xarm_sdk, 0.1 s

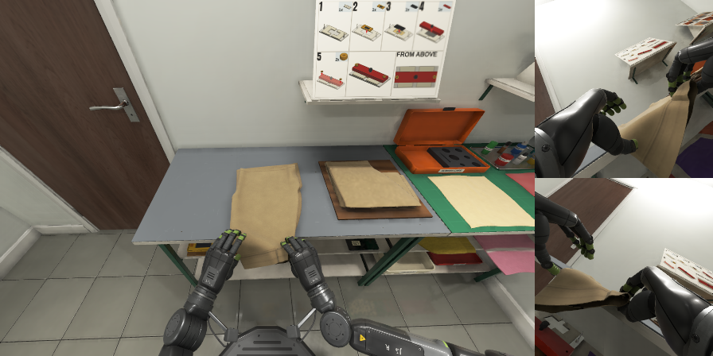R 375 -57 16, 80 38 -46, 42 20 89, 2, tips 16 40 123, 21 56 125, 4 57 125, -12 51 122, -28 52 109. L 367 83 30, 81 -35 -48, -44 19 -88, 64, tips 15 -7 125, 21 -86 126, 4 -87 125, -13 -87 121, -28 -89 109. Base. Head 0 41. Camera 102 -1 584, 71 0 -70, 0 -100 0
right.set_servo_cartesian([375.3, -57.3, 16.1, 117.6, 0.2, 115.2])
right.set_gripper_position(14)
right.move_thumb(16.2, 39.6, 123.1)
right.move_index(21.3, 55.8, 125.3)
right.move_middle(4.1, 56.6, 124.9)
right.move_ring(-12.4, 50.7, 121.7)
right.move_little(-27.6, 52.4, 109.2)
left.set_servo_cartesian([367.4, 83.3, 30.4, -118.5, 0.2, -113.2])
left.set_gripper_position(568)
left.move_thumb(14.9, -7.3, 124.5)
left.move_index(21.2, -86.3, 125.6)
left.move_middle(3.9, -86.6, 125.4)
left.move_ring(-12.7, -87.4, 121.5)
left.move_little(-27.9, -89.4, 109.2)
base.move(0.0, 0.0, 0.0)
head.move(-0.1, 41.3)

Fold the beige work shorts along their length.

right.set_servo_cartesian([375.1, -57.6, 16.1, 117.7, 0.2, 115.2])
right.set_gripper_position(0)
right.move_thumb(17.0, 55.0, 116.8)
right.move_index(19.8, 45.0, 121.0)
right.move_middle(3.8, 52.5, 122.4)
right.move_ring(-12.3, 50.3, 121.3)
right.move_little(-27.6, 52.3, 109.2)
left.set_servo_cartesian([370.8, 81.0, 34.6, -118.0, 0.1, -110.9])
left.set_gripper_position(567)
left.move_thumb(15.0, -7.9, 124.5)
left.move_index(21.2, -86.1, 125.6)
left.move_middle(4.0, -86.8, 125.4)
left.move_ring(-12.0, -86.8, 121.5)
left.move_little(-27.8, -88.8, 109.3)
base.move(-0.2, 0.0, 0.0)
head.move(0.0, 41.3)
